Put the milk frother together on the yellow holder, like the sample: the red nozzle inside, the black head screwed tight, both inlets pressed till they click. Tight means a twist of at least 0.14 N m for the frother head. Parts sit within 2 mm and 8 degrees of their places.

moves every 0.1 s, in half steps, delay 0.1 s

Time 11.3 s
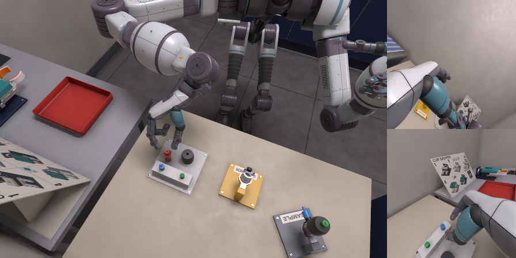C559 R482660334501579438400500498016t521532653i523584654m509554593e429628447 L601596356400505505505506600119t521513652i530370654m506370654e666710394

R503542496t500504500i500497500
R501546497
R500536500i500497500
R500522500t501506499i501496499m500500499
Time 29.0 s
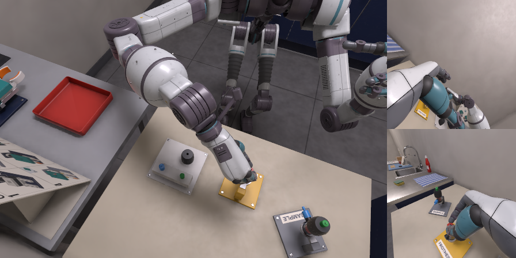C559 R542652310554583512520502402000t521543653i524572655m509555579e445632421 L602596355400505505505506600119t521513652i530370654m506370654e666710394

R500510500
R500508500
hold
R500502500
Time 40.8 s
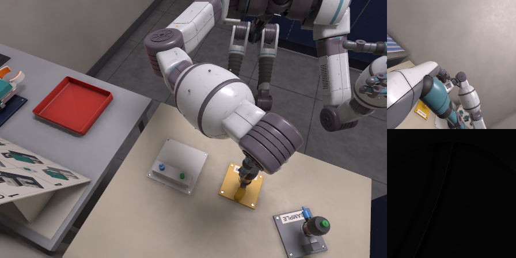C559 R544652310474596491586528543022t522529653i522588655m509556579e484620390 L602596356400505505505506600119t521513652i530370654m506370654e666710395

R500504496500552500500
R499504494500582500500e457498525
R499504494500600500500
R497504495499608498500
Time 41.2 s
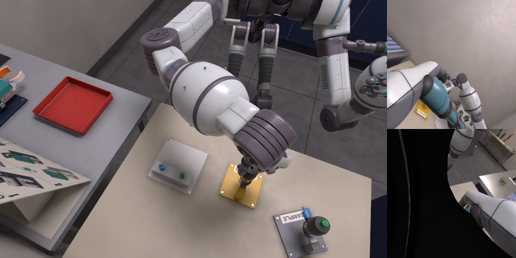C559 R544652310472596502596528505022t522529653i522588655m509556579e477620394 L602596356400505505505506600119t521513652i530370654m506370654e666710395

R496504495499608498500e445490537
R496504495497606499500
R496504495497604499500e458478533
R496504497497604499500
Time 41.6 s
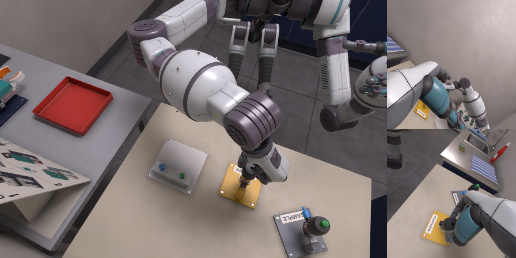C559 R544653309481596521572528437022t522529653i522588655m509556579e468616401 L602596356400505505505506600119t521513652i530370654m506370654e666710395

R495504498499602498500
R496506500499602498500e485474516
R496504500498604501500
R496506502499606503500e509468500
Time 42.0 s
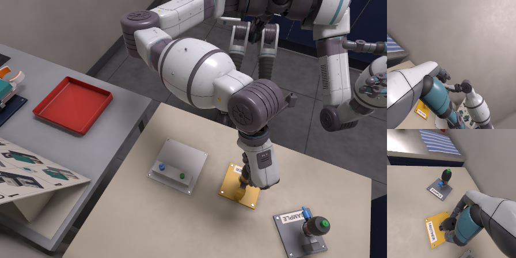C559 R543653309500596528511527405022t521529653i522588655m509556579e465611404 L601596356400505505505506600119t521513652i530370654m506370654e666710395

R496506502501608502500
R496506502500610500500e527470487
R499506503501612502500
R500506504501614502500
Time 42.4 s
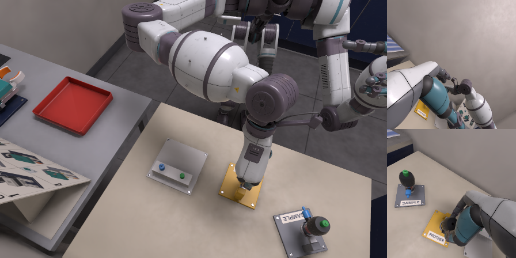C559 R543653310520596519441528424022t521529653i522588655m509556579e469606402 L601596356400505505505506600119t521513652i530370654m506370654e666710395

R502506504502616504500e554480470
R503506505502616504500e561440480
R504506505504616503500e569416487
R506504504503616501500e573426485
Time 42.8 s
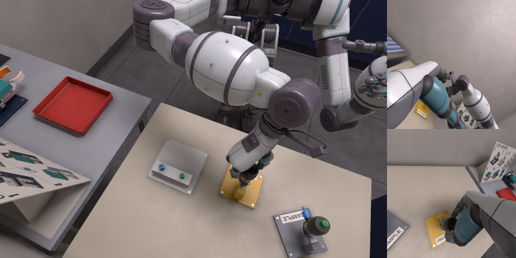C559 R543653310528596498404527492022t520529653i522588655m509556579e480595398 L601596356400505505505506600119t521513652i530370654m506370654e666709395

R505504502503602501500e563448488
R504504500503570501500
R504504498501544502500e531486490
R504504498500534500500e526482494
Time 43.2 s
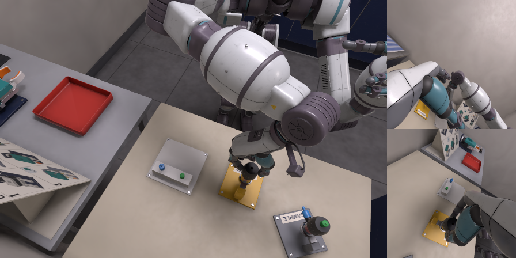C559 R543653310521596483417527549022t520529653i522588655m509556579e489588396 L602596356400505505505506600119t521513652i530370654m506370654e666710395

R506506499502532499500e537454504
R505504497502528499500e549434510
R503504496500516500500
Re513480505
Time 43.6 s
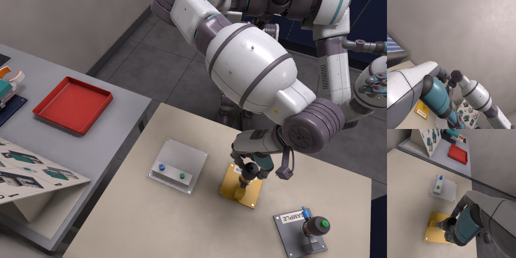C559 R543653310517596479429527566022t521530653i522588655m509556579e496579398 L601596356400505505505506600119t521513652i530370654m506370654e666709395

hold
hold
R499502498
hold
hold
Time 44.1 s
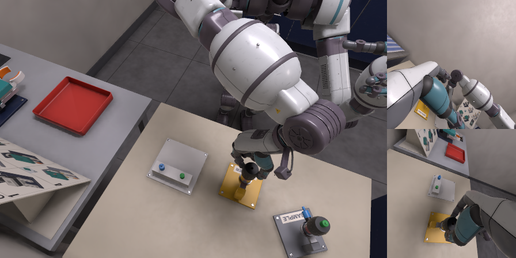C559 R543653310517596479430527566022t521530653i522588655m509556579e497578398 L602596356400505505505506600119t521513652i530370654m506370654e666710395

hold
R501504497t502510498i501488498
R501504497500498500500t501503500i501497500
R500504496t500499500i500501500
R500506496499498498500
R501504497499498498500t500499500
R499502498500492500500i500500499
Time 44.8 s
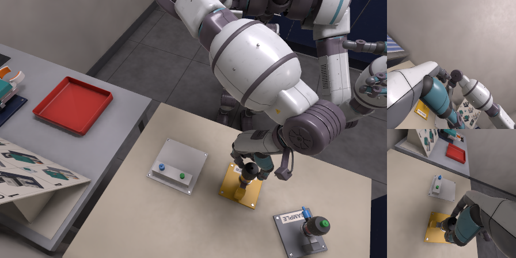C559 R543653310517596479429527565024t521528653i522591655m509556579e496578398 L602596356400505505505506600119t521513652i530370654m506370654e666710395

R499500498500466500500t500497500i499503500
R498502496498434501500t500495500i499504500m500499505
R497500495498408501500i499504500m500500507e462492523
R496500495498394501500i500502500m500500507
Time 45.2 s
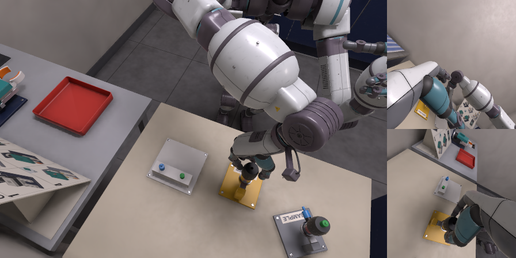C559 R543654310523596486412527539030t521525653i521594655m509555582e492578400 L602596355400505505505506600119t521513652i530370654m506370654e666710395

R497500495500386500500t501499500i500499500m499500507e432524524
R497500495499384498500m499499506
R498500492497384499500i500498500m500499505
R501498493497384499500m500500503
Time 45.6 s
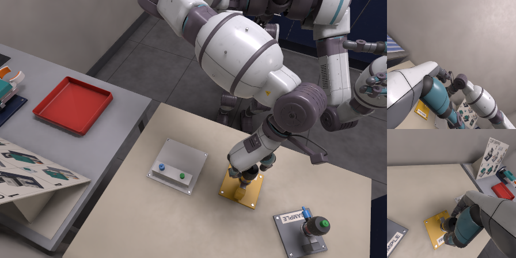C559 R543654309526596508411527463031t521523653i521594655m508554590e479583405 L602596355400505505505506600119t521513652i530370654m506370654e666710395

R505500496497388499500e437554517
R505500496498394496500
R502502495498396496500
R505500496499398498500e469542506
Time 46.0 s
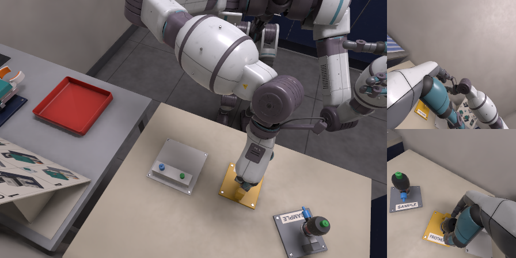C559 R544653309512596524465527411030t521523653i521594655m508554592e468593407 L602596356400505505505506600119t521513652i530370654m506370654e666710395

R505500497499402498500
R506498499499406498500e488538494
R505500502501406497500e498526492
R505500502501406497500e507526486
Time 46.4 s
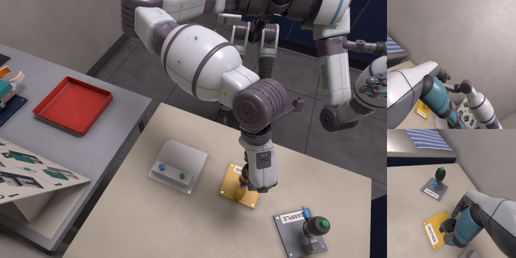C559 R544653309493596526531527409031t522523653i521594655m508554592e466600406 L602596356400505505505506600119t521513652i530370654m506370654e666709395

R505500502501404497500e515530480
R505500502501402497500
R506500504501398497500e533534467
R504500505502394499500
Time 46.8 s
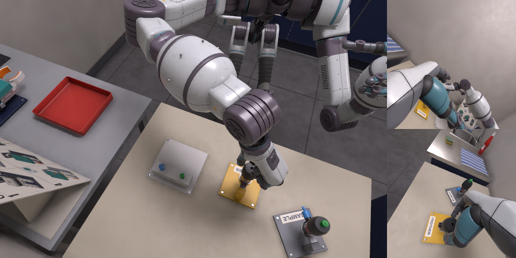C559 R544653309478596516583527450031t522523653i521594655m508554592e470607401 L602596355400505505505506600119t521513652i530370654m506370654e666710394

R505500506500392500500e552520460
R503500507501396502500e553514463
R501500506503406501500e553512466
R501502506503426501500
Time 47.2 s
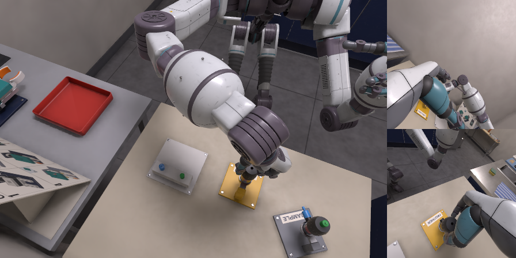C559 R544653309473596496594527520031t522523653i521594655m508554592e480611394 L602596355400505505505506600119t521513652i530370654m506370654e666710395

R501502502503460501500
hold
hold
R501500502501500502500
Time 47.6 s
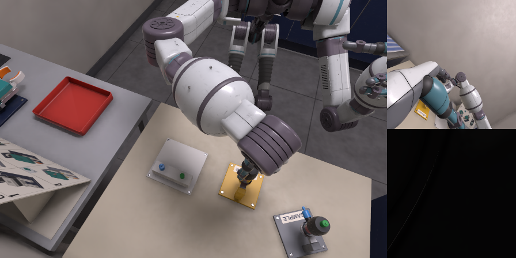C559 R544653309475596490586527544031t522523653i521594655m508554592e483612392 L602596355400505505505506600119t521513652i530370654m506370654e666710395

Rt500503500i501497500
R501500502t500505500i501495500
R501500502500502500500i501495500
R502500504500504500500t499504500i500495500
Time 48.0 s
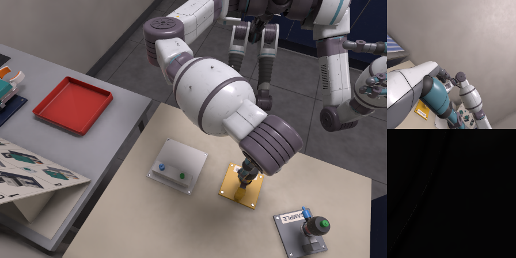C559 R544653310474596491586527544026t522525653i522590655m508554592e483612392 L602596355400505505505506600119t521513652i530370654m506370654e666710395

R502500504500506500500t500499500i500495500
R503500501500508500500i500495500
R502500499500522500500t501506499i500496499e490490507
R500500496500548500500t501514498i501491498m500500497
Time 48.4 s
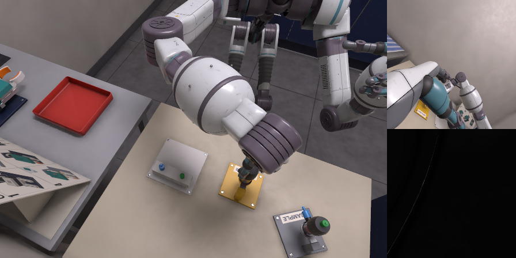C559 R545654310474596492588527539026t521524653i522586655m508554592e481611393 L602596355400505505505506600119t521513652i530370654m506370654e666710395

R498498496500574500500t502520496i502487496m500499496
R497500495500594500500i502486497e454488529
R497498495497604499500t504519497m500500496
R496498495497608499500m500500496e447472543
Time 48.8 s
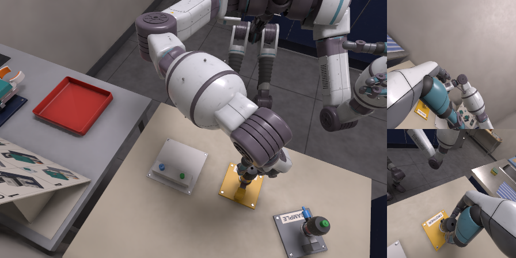C559 R544654309472596508595528487022t519527653i523585654m509554589e474608398 L601596355400505505505506600119t521513652i530370654m506370654e666710395

R496500497497606499500i502485497m500500496
R496500497497604499500m500500496e466460536
R496500497498602501500
R496500500498600501500m500500496e486456527
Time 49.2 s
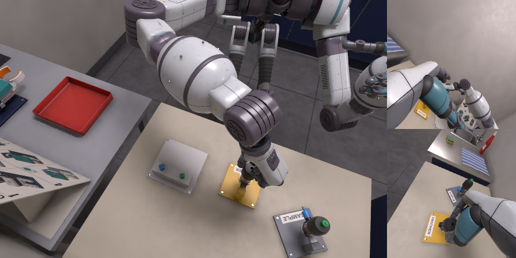C559 R544654309485596523560528425022t519527653i522586655m509554583e467601405 L601596355400505505505506600119t521513652i530370654m506370654e666709395

R496502500498600501500
R496500502498600501500t505518496m500501497e507452514
R497500504499600503500
R497502504499600503500e528456498
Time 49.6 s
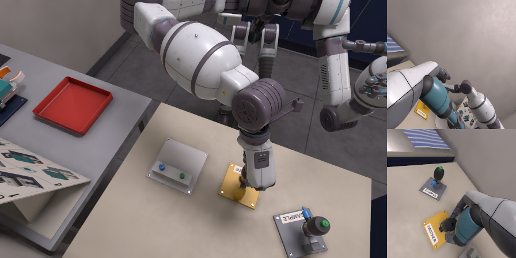C559 R543654309504596527496527404022t520527653i522586655m509555579e468592408 L601596356400505505505506600119t521513652i530370654m506370654e666710395

R497502504499604503500
R498502505499608503500e548460484
R501502506501612502500
R501502506501614502500e562470473
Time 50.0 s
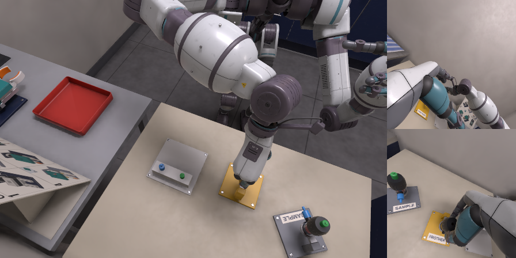C559 R543654310521597516431526433022t520528653i522586655m509555579e475585406 L601596356400505505505506600119t521513652i530370654m506370654e666710395

R503502505502614504500
R505502506502614504500e567486468
R505502506503616501500e562496468
R506502504503612501500e557502471
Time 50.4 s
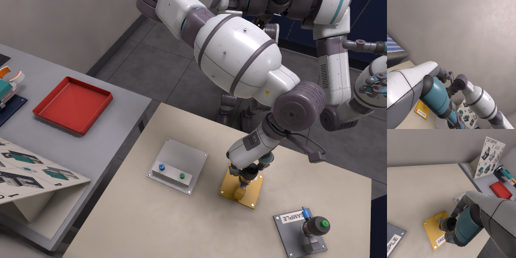C559 R543654311525597495403525504022t520528653i522587655m509555579e487582400 L602596356400505505505506600119t521513652i530370654m506370654e666710395

R505502502503594501500
R505502502502574499500e537502480
R504500500502552499500e535480494
R502500499500528500500
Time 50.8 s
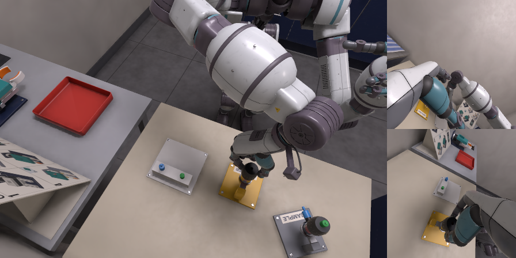C559 R543654311518597481425525561022t521528653i522586655m509555579e495581397 L602596355400505505505506600119t521513652i530370654m506370654e666710395

hold
hold
hold
Rt502509498i501491498
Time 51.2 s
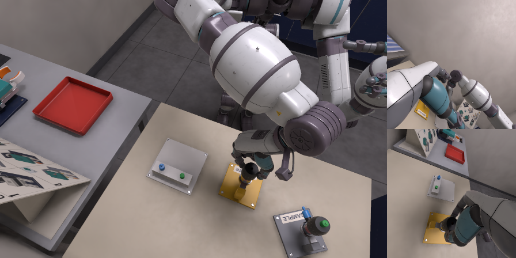C559 R543654311516597480429525566022t521528653i522587655m509555579e496580397 L602596356400505505505506600119t521513652i530370654m506370654e666710395

R501502497499498498500t500501500i500499500
Rt500499500i500501500
R500502500499496498500
R500502500t500499500i500501500
R499500498500492500500
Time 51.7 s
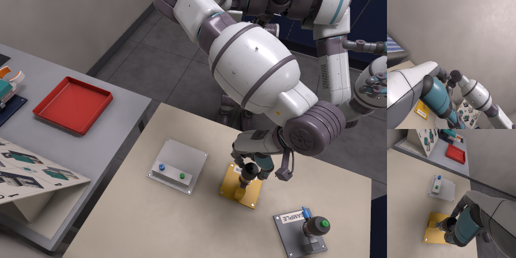C559 R543654311517597480428525565025t521526653i522589655m509555579e495580397 L602596355400505505505506600119t521513652i530370654m506370654e666710395

R498500496500466500500t500496500i499504500e493492508
R496500497500436500500t500495500i499506500m500499506
R494500496500408500500t501497500m500500507e460492523
R493500494497392499500i500502499m500501509
